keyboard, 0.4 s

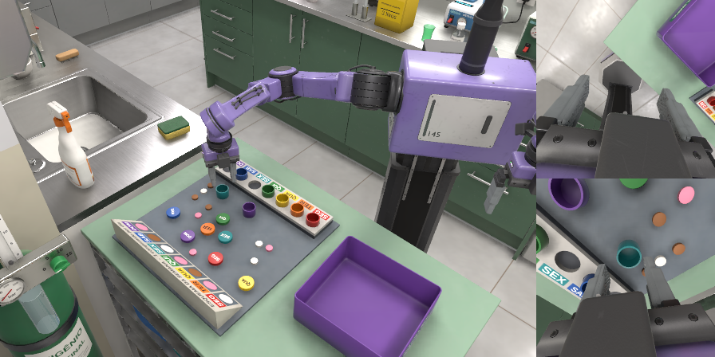R -120 882 975, 1 100 1, -95 2 -30, 48. L 500 640 626, 0 100 0, -98 0 17, 94. Base. Camera 1845, 1 67 74, 100 -1 0

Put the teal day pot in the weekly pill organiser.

R> f1 s1
